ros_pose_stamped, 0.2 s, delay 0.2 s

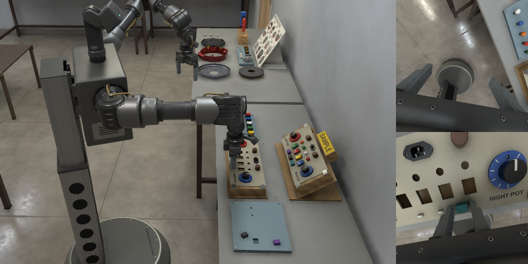R 541 -218 63, 0 0 -100, -33 -95 0, 31. L 481 283 269, 0 0 -100, 47 -88 0, 110. Camera 1 -1415 1069, 25 80 -54, 95 -30 0
right_pose: {position: {x: 0.5410, y: -0.2175, z: 0.0631}, orientation: {x: -0.986, y: 0.165, z: -0.002, w: 0.000}}
right_gripper: {position: 0.0310}
left_pose: {position: {x: 0.4811, y: 0.2831, z: 0.2687}, orientation: {x: -0.970, y: -0.242, z: -0.001, w: 0.000}}
left_gripper: {position: 0.1100}

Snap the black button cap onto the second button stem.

right_pose: {position: {x: 0.5408, y: -0.2180, z: 0.0697}, orientation: {x: -0.987, y: 0.164, z: -0.002, w: -0.001}}
right_gripper: {position: 0.0290}
left_pose: {position: {x: 0.4813, y: 0.2830, z: 0.2685}, orientation: {x: -0.970, y: -0.242, z: -0.001, w: 0.001}}
